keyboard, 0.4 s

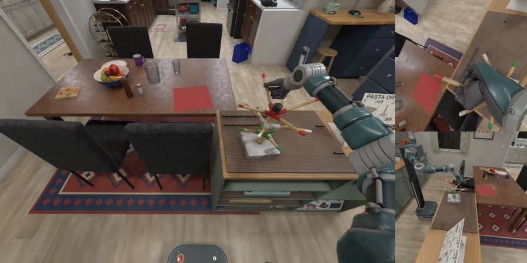R 320 425 624, -67 52 54, 73 61 32, 1, tips 18 34 106, 19 56 108, 7 45 65, -10 43 57, -22 41 52. Base. Head 0 50. Camera 728, 0 77 64, 100 0 0

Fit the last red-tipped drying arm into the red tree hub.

> d3 f10 s20 x1
